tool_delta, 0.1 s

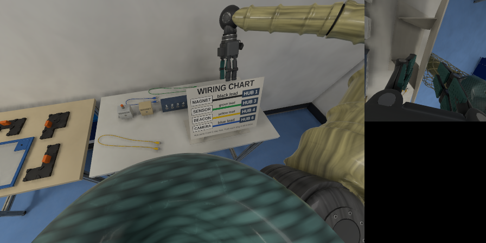R 225 432 550, 11 86 -49, 19 -50 -84, 50. Base. Head -14 57. Camera 796, 0 84 55, 100 0 0

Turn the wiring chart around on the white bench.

R500500530500500500500 B500500500
